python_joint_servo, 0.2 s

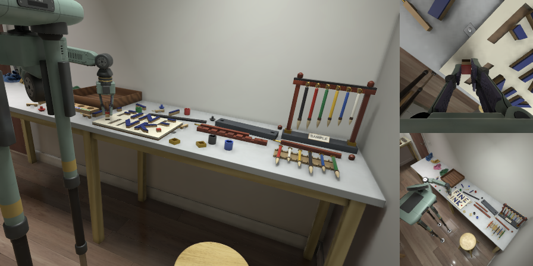R joints -58 107 82 138 73 83 -109, 534 -73 861, 0 0 -100, 49 -87 0, 20. Torso joints 617. Base. Camera -609 -654 1243, 93 8 -36, 12 -99 8
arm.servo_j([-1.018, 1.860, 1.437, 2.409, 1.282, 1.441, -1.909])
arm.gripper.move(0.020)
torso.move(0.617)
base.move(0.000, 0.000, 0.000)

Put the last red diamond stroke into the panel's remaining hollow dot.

arm.servo_j([-1.017, 1.854, 1.455, 2.415, 1.302, 1.430, -1.912])
arm.gripper.move(0.000)
